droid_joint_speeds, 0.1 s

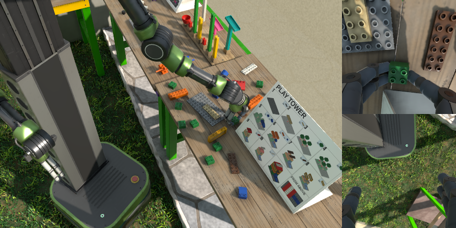R joints 1 -45 112 -1 -107 -1, 73 -222 846, 0 0 -100, 100 0 0, 126, tips 0 -75 146, 12 74 147, -12 74 147. L joints 23 21 42 -42 -38 -111, 533 466 781, 0 0 -100, 45 90 0, 25, tips 0 20 143, 12 -22 146, -12 -22 146. Torso joints 788. Base. Camera 823 -417 1942, -37 50 -79, 80 60 0

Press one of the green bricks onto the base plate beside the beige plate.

[0.00, 0.00, 0.00, 0.00, 0.00, 0.00, 0.00, 0.000, 0.000, 0.000, 0.000, 0.000, 0.000, 0.000, 0.000, 0.000, 0.00, 0.00, 0.00, 0.00, 0.00, 0.00, 0.92, 0.000, 0.000, 0.000, 0.000, 0.000, 0.000, 0.000, 0.000, 0.000, 0.000, 0.000, 0.000, 0.00]
